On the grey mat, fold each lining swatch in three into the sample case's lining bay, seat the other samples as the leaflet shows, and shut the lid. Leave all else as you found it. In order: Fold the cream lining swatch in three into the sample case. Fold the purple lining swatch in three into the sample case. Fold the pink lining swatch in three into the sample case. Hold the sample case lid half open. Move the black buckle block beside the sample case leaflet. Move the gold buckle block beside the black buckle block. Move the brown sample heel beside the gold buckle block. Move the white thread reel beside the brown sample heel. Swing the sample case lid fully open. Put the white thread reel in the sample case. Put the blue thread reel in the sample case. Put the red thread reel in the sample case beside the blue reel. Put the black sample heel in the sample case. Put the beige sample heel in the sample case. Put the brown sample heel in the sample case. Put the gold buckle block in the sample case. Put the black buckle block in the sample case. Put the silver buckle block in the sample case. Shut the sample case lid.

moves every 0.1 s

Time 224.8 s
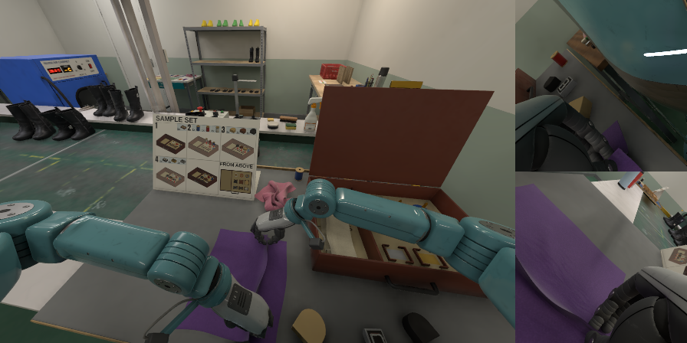C537 R509618321499600501402499521005t517543621i520558623m504568624e599570287 L497615273500600500402500521000t516457622i520443625m504443625e402562290 E500537

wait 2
Ri500497499
Rt500503499i500496499m500499500
hold
Rt500504499m500499500
Rm500499500
Ri499496499m500499500
Rt500504499i499495499m500499500
Rm500499500
Rt500505498m500499500
Ri500494498m500499500
Rt500506498m500499500
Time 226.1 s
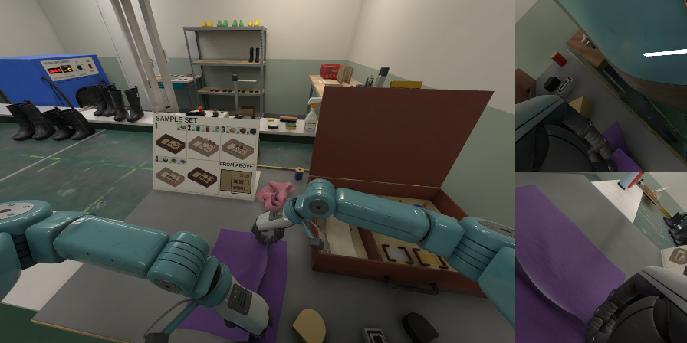C537 R509618321499600501402499521001t516544621i521557624m504564624e598570288 L497616273500600500402500521000t516457622i520443625m504443625e402562290 E500537

hold
Rm500499500
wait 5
R501501500
hold
Ri500493498
hold
hold
R501495500t501506498m500499500 L500496500
R500489501 L501491501
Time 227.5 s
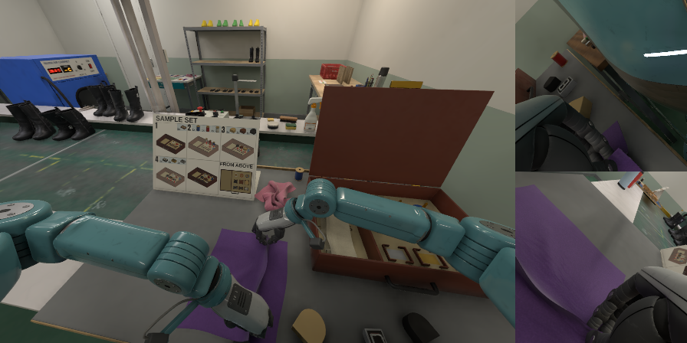C537 R509618321499600501402499522001t516544622i521557625m504563624e599570287 L497615273500600500402500521000t516457622i520443625m504443625e402561290 E500537

R499483502 L501487502
R499481502t501507498 L501486503
R499480502 L501485503
R500480503i499493497 L501484503
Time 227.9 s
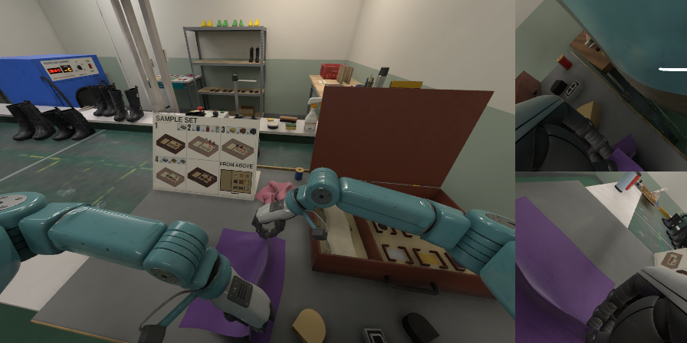C537 R509610322499600501402499521000t516545622i522557625m504562624e599566289 L497609274500600500402500521000t516457622i520443625m504443625e403558291 E500537

R500480505i499492497m500499500 L502483505
R500481506499499499500 L502483506500499500500
R500481507 L502483507
R500482508 L502483507
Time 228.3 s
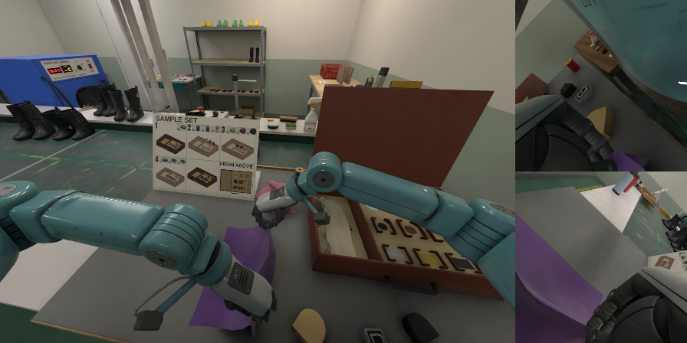C537 R509601325500600500402500521000t516545622i521557625m504561624e597562291 L498602276500600500402500520000t516457622i520443625m504443625e403553292 E500537

R500483508 L503484508
R501485509500499500500 L503485509
R501487509 L502486508500499500500
R501489508 L502488508
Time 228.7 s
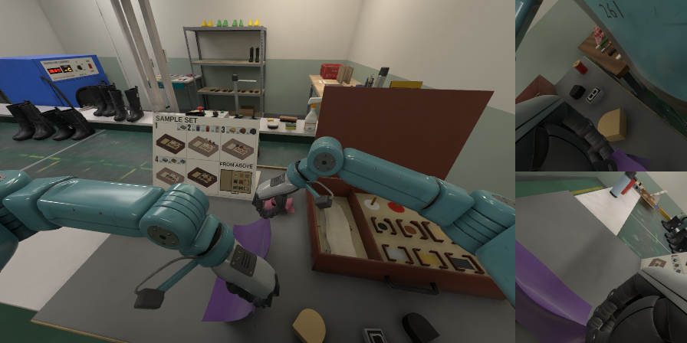C537 R510595328500600500402500520000t516545622i521557625m504561624e596559293 L499595280500600500402500520000t516457622i520443625m504443625e404549293 E500537

R501491507 L503490507
R501493507 L503492506
R500496504 L501495504
hold
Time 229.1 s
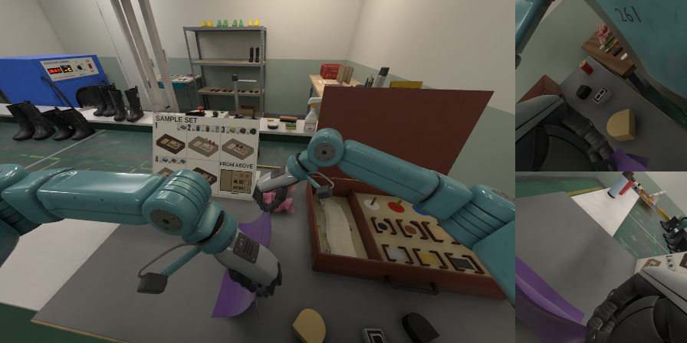C537 R510592331500600500402500520000t516545622i521557625m504561624e595557294 L500591282500600500402500519000t516457622i520443625m504443625e405547294 E500537

R500500500
hold
hold
hold
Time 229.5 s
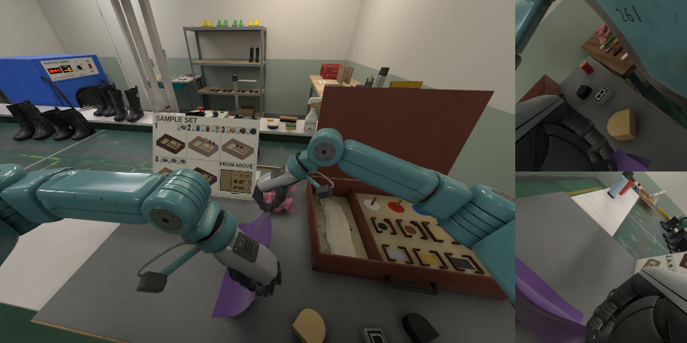C537 R510592331500600500402500520000t516545622i521557625m504561624e595557294 L500591282500600500402500519000t516457622i520443625m504443625e405547294 E500537

hold
hold
hold
R500496501 L500496500
R500492501 L500492501
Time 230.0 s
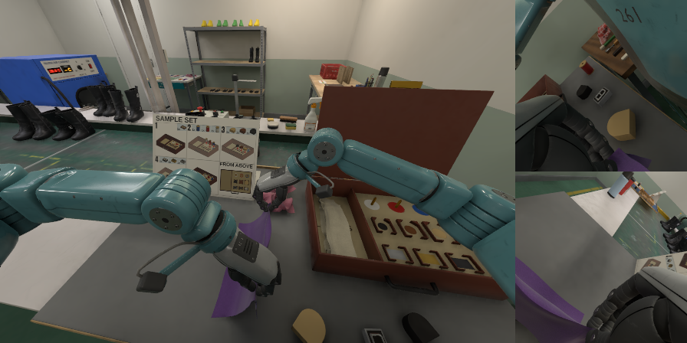C537 R510591331500600500402500520000t516545622i521557625m504561624e595557294 L500591282500600500402500519000t516457622i520443625m504443625e405547294 E500537

R500490501 L501490501
R501489502499499499500 L501490501
R501488503 L501489502
R500488503500500500500e500490502 L501488503e502489501
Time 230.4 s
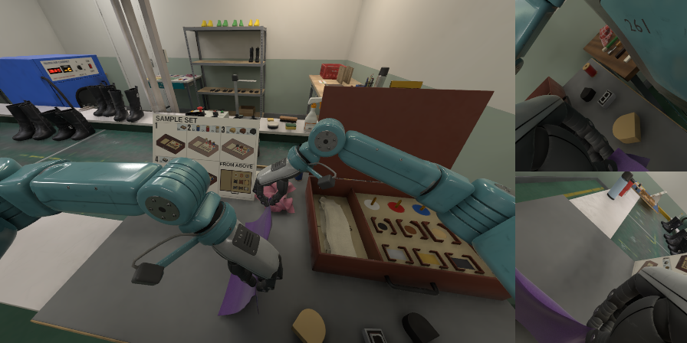C537 R510586332501600499402501519000t516545622i521557625m504561624e594555295 L500586283500600500402500519000t516457622i520443625m504443625e405544294 E500537

R501488502 L502487502
R502487503 L502487502500499500500
R502486504500499500500 L502487503
R502486504 L502487504
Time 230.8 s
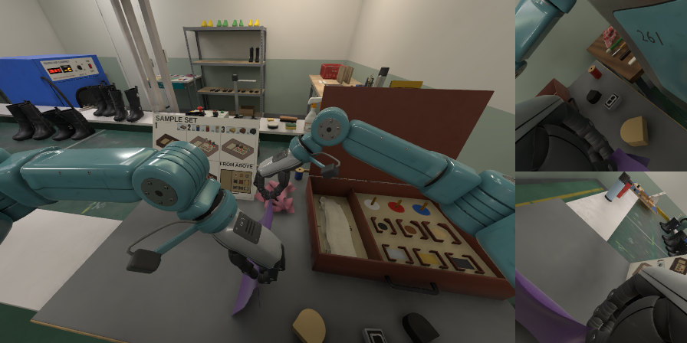C537 R511581333500600500402500519000t516545622i521557625m504561624e593551296 L501580284500600500402500518000t516457622i520443625m504443625e406540295 E500537

R502486504 L503487505
R503486505 L504487504
R503486506 L504486505
R503487505 L504486505
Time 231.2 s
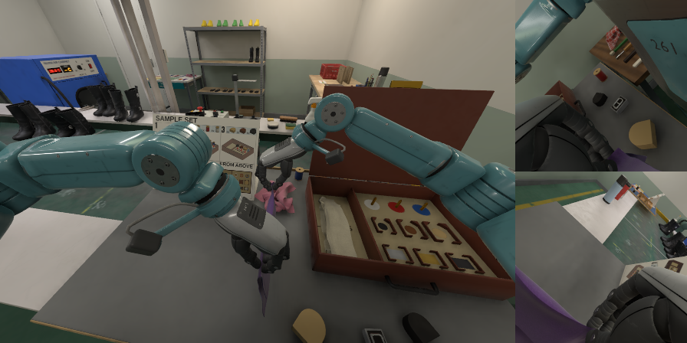C537 R512575335500600500402500518000t516545622i521557625m504561624e593548296 L502575286500600500402500519000t516457622i520443625m504443625e408537296 E500537

R503486506 L505486505501499500500
R504486506 L505486506
R504487506 L505487507
R504487507500499500500 L506487506
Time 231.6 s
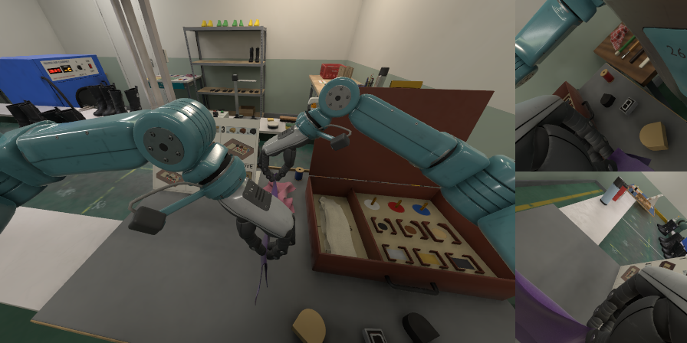C537 R513569338500600500402500518000t516545622i521557625m504561624e591545297 L504569289500600501402500518000t516457622i520443625m504443625e411534297 E500537

R505487508 L506487506
R505487508 L506487507
R506488508 L507488508
R506488509 L507488509500499500500
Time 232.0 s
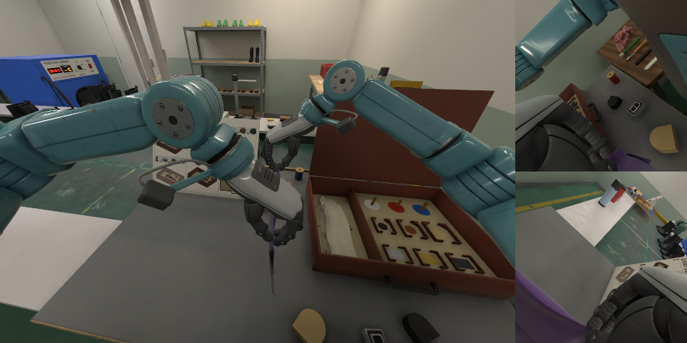C537 R516563341500600500402500517000t516545622i521557625m504561624e590542298 L507563292500600501402500518000t516457622i520443625m504443625e414532298 E500537

R508488510 L509488510
R509487511 L510487511
R511486512 L512487512
R512487513 L513487513e514489502
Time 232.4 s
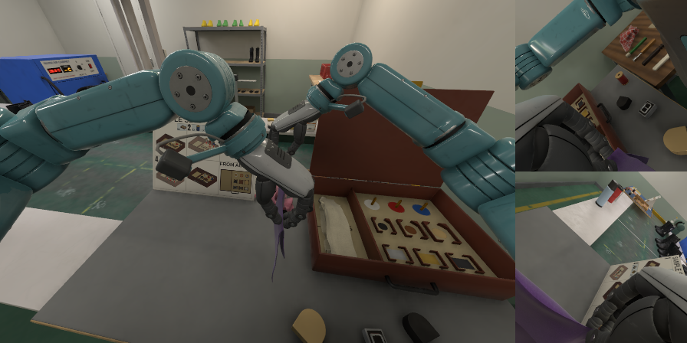C537 R520558346500600500402500517000t516545622i521557625m504561624e588539298 L511558296500600500401500517000t516457622i520443625m504443625e419529299 E500537

R513488514 L514488513e516489502
R513489514 L514489513500499500500
R514491513 L515491513
R515492513 L515492513
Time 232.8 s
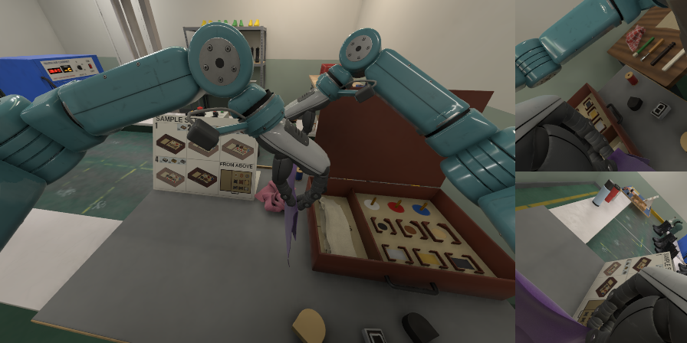C537 R525553352500600500402500517000t516545622i521557625m504561624e586535299 L517553302500600500401500516000t516457622i520443625m504443625e427526300 E500537

R515494511 L516494511
R515495510 L516495510501499500500
R516497509 L516498509
R516499508 L517500507
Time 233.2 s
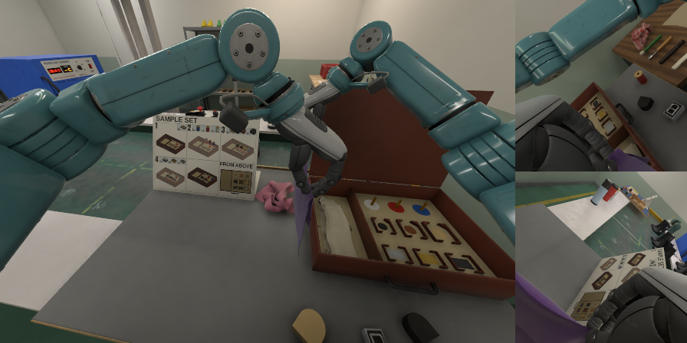C537 R532551357500600500402500517000t516545622i521557625m504561624e585533299 L524551307500600501401500516000t516457622i520443625m504443625e434524301 E500537

R518501506 L519500506
R520501506 L520500506
R521500506 L521500506
R521500506 L522500505
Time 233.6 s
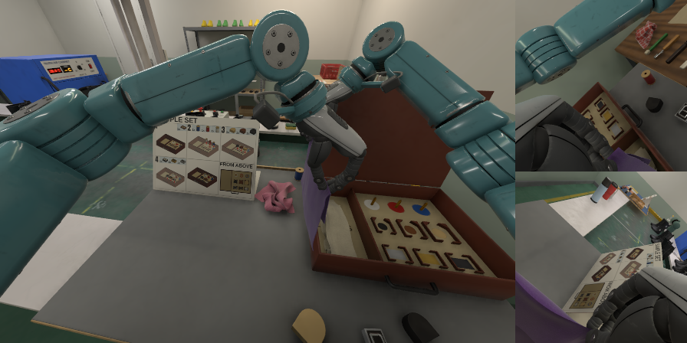C537 R540551359500600500402500517000t516545622i521557625m504561624e586532299 L533551309500600500401500516000t516457622i520443625m504443625e443524301 E500537

R521500505 L522501505e523496498
R521500504e505495497 L521501504e520492496
R520500503e504495498 L519500503e518489494
R518499502e503496498 L518499502e517488493
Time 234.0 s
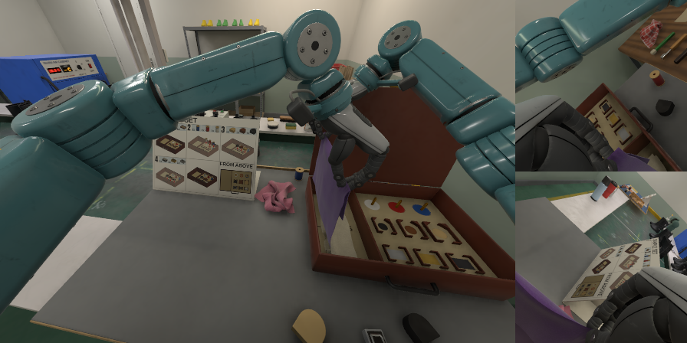C537 R549551361500600500402500517000t516545622i521557625m504561624e588531297 L542551311500600501401500516000t516457622i520443625m504443625e452521299 E500537

R516502502e502498499 L516501502e517492494
R514501502e503497498 L514501502e515495494
R511501501 L511501500e511494496
R509501499 L508501499e508496497
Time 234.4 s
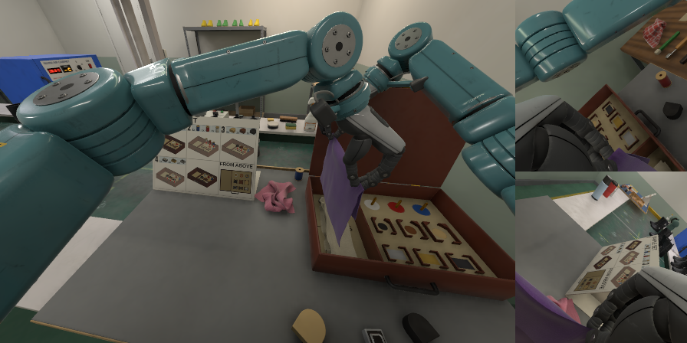C537 R555551362500600500402500517000t516545622i521557625m504561624e589530297 L548552312500600500401500516000t516457622i520443625m504443625e458518297 E500537

R507502499 L506502499e506497498
R506504500 L506504500e505498498
R506506500 L506506500e505498498
R505508499 L505508499e505502500
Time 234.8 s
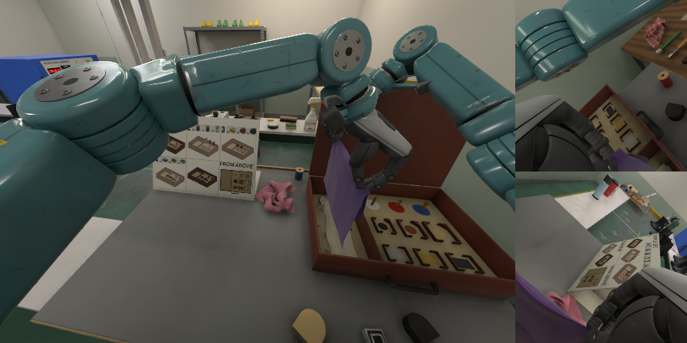C537 R558553361500600500402500517000t516545622i521557625m504561624e591531296 L551553311500600501401500516000t516457622i520443625m504443625e461517296 E500537

R505508499 L505507499
R504509499 L504509499
R504509499 L504510500
R503509500 L504510500
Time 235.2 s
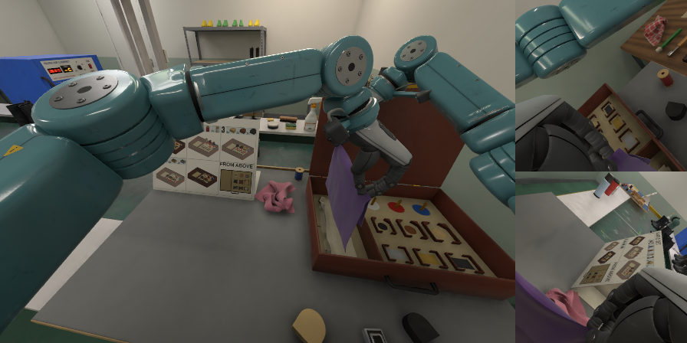C537 R560557361500600500402500517000t516545622i521557625m504561624e594534296 L553557311500600501401500516000t516457622i520443625m504443625e462519297 E500537

R503510500 L503509499
R502510499 L502509499
R501509499 L501509500
R501508500 L501509500
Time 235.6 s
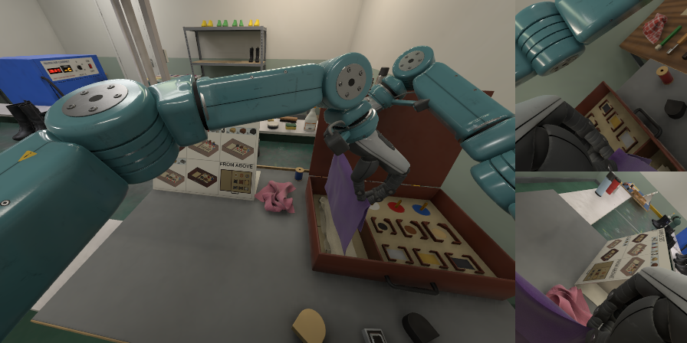C537 R561561361500600500402500517000t516545622i521557625m504561624e596537295 L554561311500600501401500516000t516457622i520443625m504443625e463521297 E500537

R501508500 L500508500
R501507500 L500507500
R500504500 L500505500
hold
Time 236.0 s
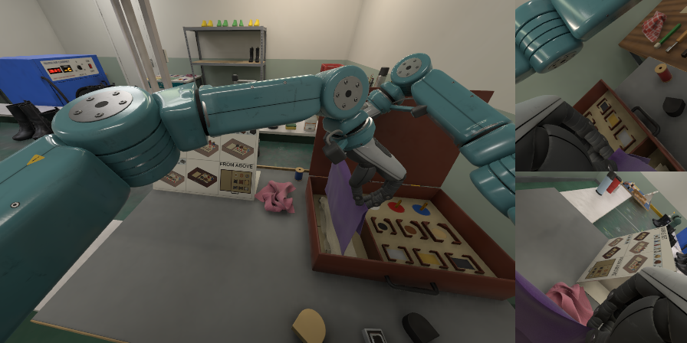C537 R562564361500600500402500517000t516545622i521557625m504561624e596538295 L554564311500600501401500516000t516457622i520443625m504443625e462523298 E500537

hold
R500500500
hold
hold
